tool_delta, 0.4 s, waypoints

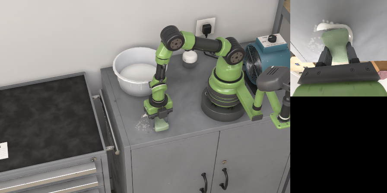R 34 1326 1202, 0 100 0, 92 0 39, 41. Camera 1347, -1 71 71, 100 1 0

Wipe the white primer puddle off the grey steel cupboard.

R500535505500500500499
